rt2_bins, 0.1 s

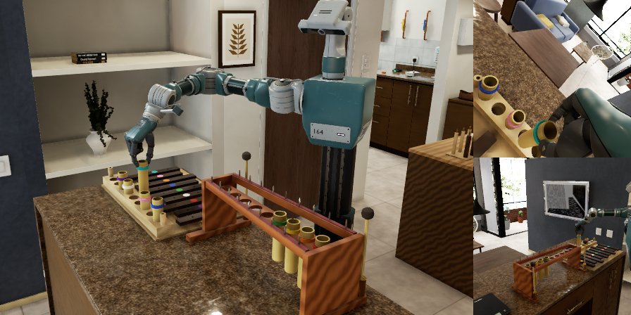R 442 -498 180, 0 0 -100, 97 -25 0, 16, tips 15 25 124, 15 66 125, 6 45 63, -10 41 57, -22 41 51. Base. Camera 1519 431 663, -83 -45 -32, -48 88 1

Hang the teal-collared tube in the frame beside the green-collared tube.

0 119 137 138 128 128 130 254 128 128 128 128 128 128 128 128 128 128 128 128 128 128 128 128 128 128
